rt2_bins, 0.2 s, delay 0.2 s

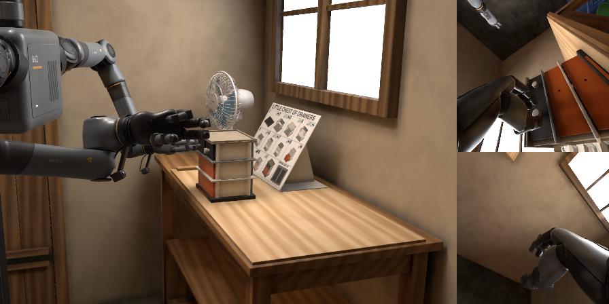R 518 -356 1098, 52 -84 12, 83 53 15, 50, tips 17 14 124, 27 80 125, 6 80 125, -13 40 67. L 477 392 922, 95 31 -1, -30 91 -29, 25, tips 17 -26 124, 25 -67 124, 6 -67 125, -13 -40 67. Base. Camera 590 -1274 1262, 1 98 -21, 100 0 1

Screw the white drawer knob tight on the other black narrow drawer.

0 128 128 128 128 128 128 122 128 128 128 128 128 128 128 128 128 128 128 128 130 129 129 62 107 131 190 128 128 128 128 128 128 128 128 128 128 128 128 128 128 128
